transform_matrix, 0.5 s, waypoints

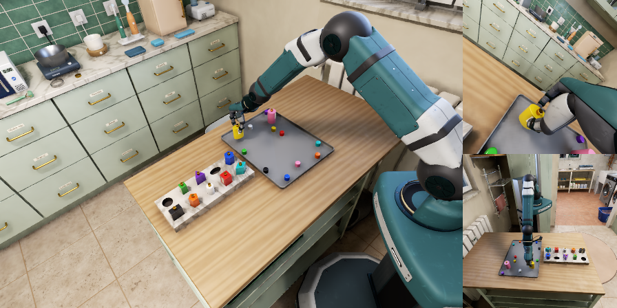R 515 -504 838, 7 5 -100, 59 -81 0, 12, tips 15 25 125, 16 61 126, 7 44 67. Base. Camera 438 335 1550, 9 -69 -72, -100 -4 -9
matrix: 0.803 0.593 0.069 0.515 0.590 -0.806 0.053 -0.504 0.087 -0.001 -0.996 0.838; gripper: 0.012; thumb: 0.015 0.025 0.125; index: 0.016 0.061 0.126; middle: 0.007 0.044 0.067
base: 0.000 0.000 0.000

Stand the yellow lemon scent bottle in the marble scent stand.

matrix: 0.697 0.714 0.067 0.557 0.712 -0.700 0.061 -0.402 0.090 0.005 -0.996 0.893; gripper: 0.000; thumb: 0.016 0.033 0.123; index: 0.017 0.055 0.124; middle: 0.007 0.043 0.067
